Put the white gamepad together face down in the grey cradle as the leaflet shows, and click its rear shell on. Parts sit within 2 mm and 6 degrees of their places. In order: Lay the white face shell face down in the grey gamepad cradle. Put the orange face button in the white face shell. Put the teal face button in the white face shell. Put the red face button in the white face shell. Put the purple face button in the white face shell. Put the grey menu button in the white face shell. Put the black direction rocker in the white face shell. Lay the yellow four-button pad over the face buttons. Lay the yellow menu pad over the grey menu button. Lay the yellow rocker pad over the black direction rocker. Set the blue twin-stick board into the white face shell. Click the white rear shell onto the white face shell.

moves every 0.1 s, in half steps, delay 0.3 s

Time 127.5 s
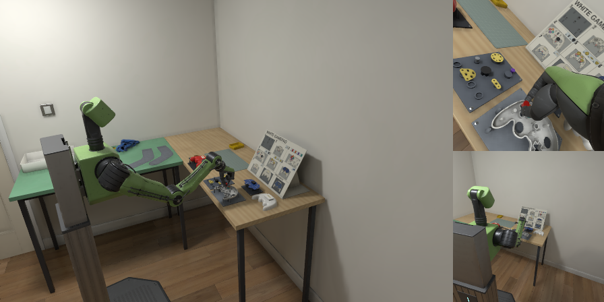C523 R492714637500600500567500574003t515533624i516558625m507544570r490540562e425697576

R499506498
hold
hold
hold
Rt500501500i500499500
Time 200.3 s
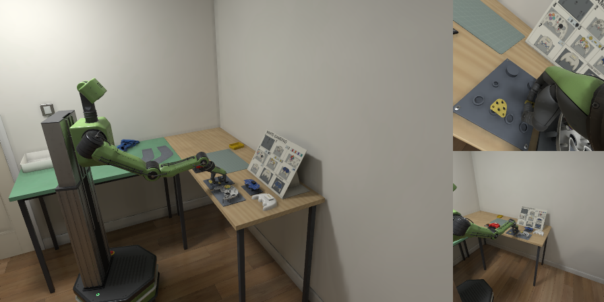C523 R480725656500600501589500545000t517534607i519555608m506544571r490540563e390683621

R498462501503504501500
R496454501503504503500
R489452504
R481458505501498502500
R481470505501496502500
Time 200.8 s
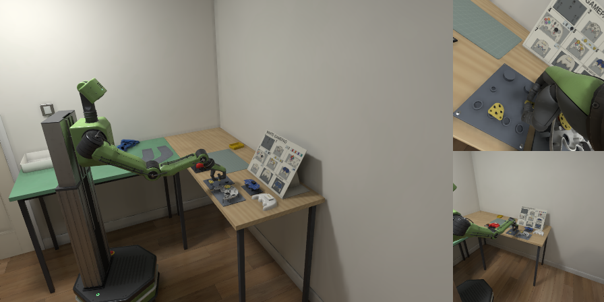C523 R480719656499600502590500543000t517534607i519555608m506544571r490540563e390682621

R487480505
R495490504500498500500
hold
R500498500
hold
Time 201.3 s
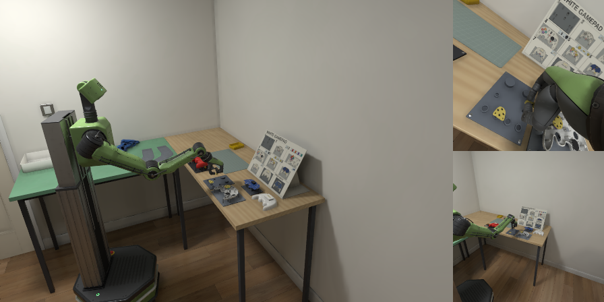C523 R476710657498600503590501544000t517534607i519555608m506544571r490540563e390683623

B501500498
B508500489
B521499471
R504504499 B533499455
B537498450
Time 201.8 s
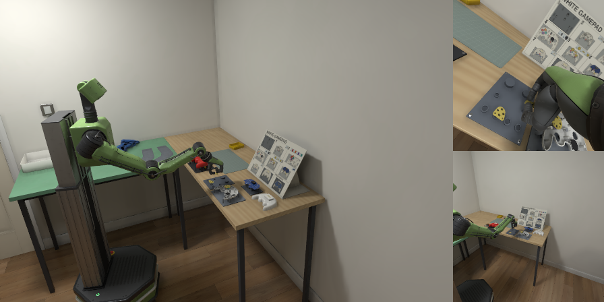C523 R476709656498600503590500544000t517534607i519555608m506544571r490540563e390683623

R504504499 B534499454
B525499467
R494494502 B511500485
R495496504
hold
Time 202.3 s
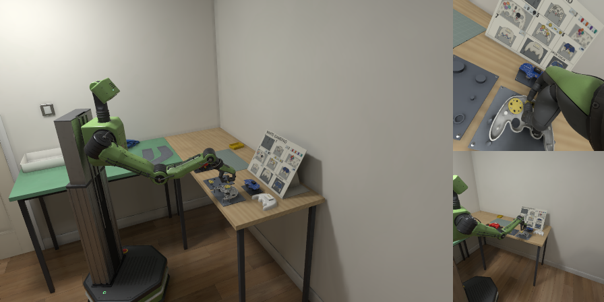C523 R495710629498600503596501529000t517534607i519555608m506544571r490540563e403683611

hold
hold
hold
hold
hold
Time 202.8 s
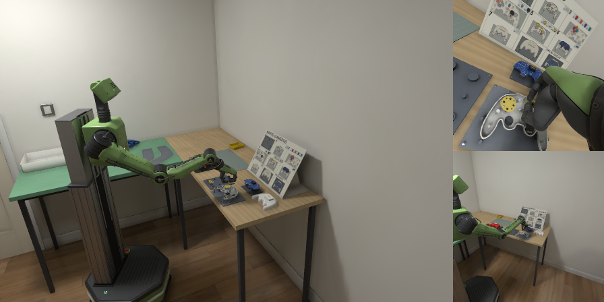C523 R496710627498600504596500528000t517534607i519555608m506544571r490540563e405683609

R500508500
R500518500
R499528498498498501500
R499532498
R500528500498498501500
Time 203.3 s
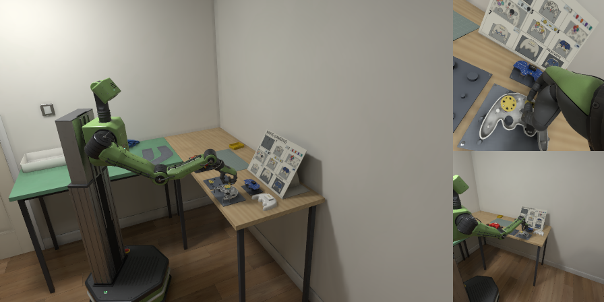C523 R496711627498600504596501528000t517534607i519555608m506544571r490540563e405683609

R500518500
R500510500
hold
hold
hold
